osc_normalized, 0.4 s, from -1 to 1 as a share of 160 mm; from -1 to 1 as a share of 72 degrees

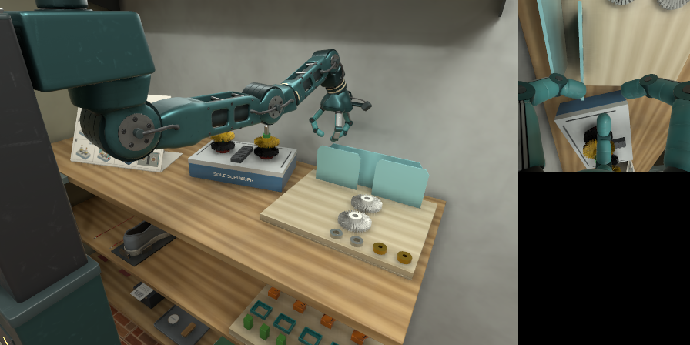R 705 -129 998, -11 2 -99, -90 42 11, 46, tips 0 -31 136, 27 15 136, -27 16 137. Base. Camera -215 -488 1366, 73 51 -45, 57 -82 0

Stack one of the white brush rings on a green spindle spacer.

[-0.190, -0.514, -0.210, -0.012, -0.024, -0.117, 0.38, 0.000, 0.000, 0.000, 0.000, 0.000, 0.000, 0.000, 0.000, 0.000, 0.000, 0.000, 0.000]
